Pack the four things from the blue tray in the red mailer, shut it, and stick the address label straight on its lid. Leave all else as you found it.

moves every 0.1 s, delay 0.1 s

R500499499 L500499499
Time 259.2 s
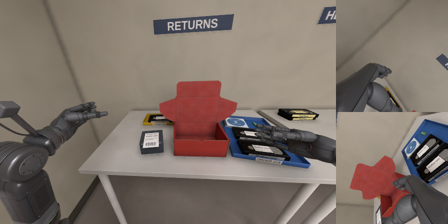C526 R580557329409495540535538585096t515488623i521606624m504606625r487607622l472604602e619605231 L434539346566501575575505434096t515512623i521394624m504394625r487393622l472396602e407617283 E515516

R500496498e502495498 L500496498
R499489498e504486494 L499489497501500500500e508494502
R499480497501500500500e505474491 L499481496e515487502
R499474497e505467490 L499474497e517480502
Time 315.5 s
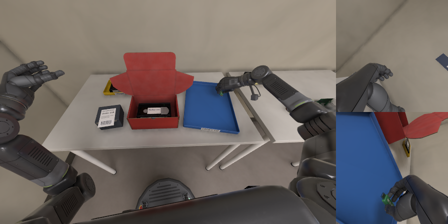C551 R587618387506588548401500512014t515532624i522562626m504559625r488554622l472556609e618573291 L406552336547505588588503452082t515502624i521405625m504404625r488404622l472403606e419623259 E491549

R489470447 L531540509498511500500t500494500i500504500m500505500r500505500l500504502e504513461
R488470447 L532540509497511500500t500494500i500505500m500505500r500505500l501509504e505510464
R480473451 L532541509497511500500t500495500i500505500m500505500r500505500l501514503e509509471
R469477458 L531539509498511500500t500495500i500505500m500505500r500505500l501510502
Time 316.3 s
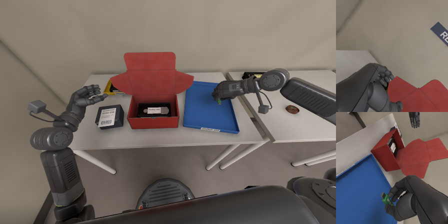C551 R565601355506588548401500511014t515532624i521562626m504559625r488554622l472556609e632559270 L430580343568510572573500431056t515489624i521418625m504417625r488417622l473418610e425631236 E491549

R439500496 Lt500496500i500505500m500505500r500505500l500503500
R439501495500501500500m500497499 Lt500496500i500505500m500505500r500505500l500503500
R439501495e473520539 Lt500496500i500505500m500505500r500505500l500503500
R439501495 Lt500496500i500505500m500505500r500505500l500503500
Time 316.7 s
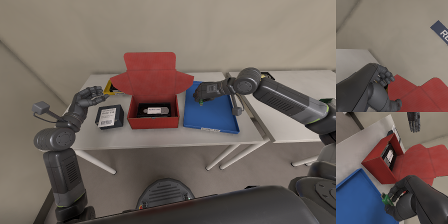C551 R541602353506588547401500512014t515531625i521562625m504559625r488554622l472556609e625568283 L431580343568510572573500431045t515484624i521424625m504423625r488423622l473422610e426632235 E491549

R439500496 Lt500496500i500505500m500505500r500505500l500503500
R440501495 Lt500496500i500505500m500505500r500505500l500503500
R440500496 Lt500496500i500505500m500505500r500505500l500503500
R440501495500501501500 Lt500496500i500505500m500505500r500505500l500504500
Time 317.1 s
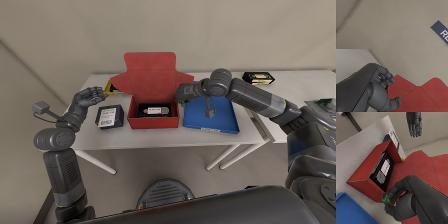C551 R517603352506588547401500512014t515531625i521562625m504559625r488554622l472556609e611576299 L431580343568510572573500431034t515479624i521431626m504429625r488429622l473425609e426632235 E491549

R440500495 Lt500496500i500506500m500505500r500505500l500504500
R441501494 Lt500496500i500506500m500505500r500505500l500504500
R450500495 Lt500496500i500506500m500505500r500505500l500505500
R462500496 Lt500496500i500506500m500505500r500505500l500505500
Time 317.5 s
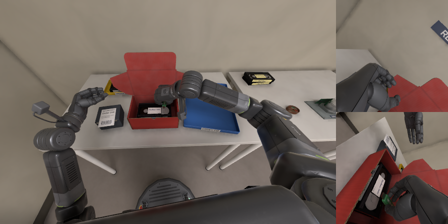C551 R494603350506588547401500513014t515531625i521562625m504559625r488554622l472556609e591581312 L431580343568510572573500431023t515475624i521438626m504436625r488435622l473430610e426632235 E491549

R479499498 L501499500500501500500t499496500i500506500m500505500r500505500l500505500
Lt499495500i500506500m500505500r500505500l500506500
Lt500495500i500506500m500505500r500505500l500506500
Lt500495500i500506500m500505500r500505500l500506500
